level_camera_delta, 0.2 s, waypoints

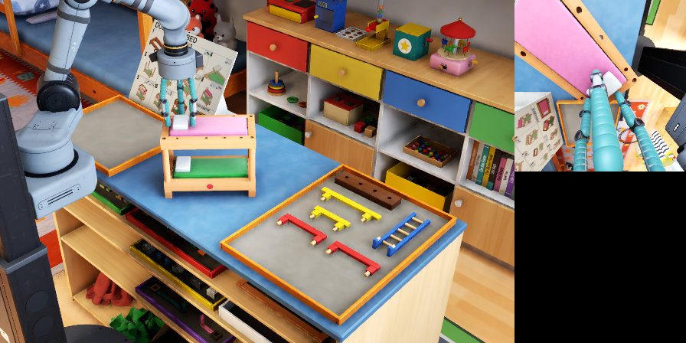R -209 885 1601, 0 100 0, 4 0 -100, 63. Base. Camera 1106, 0 55 83, 100 -1 0

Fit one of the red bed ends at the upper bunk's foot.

R500494500 B500500500
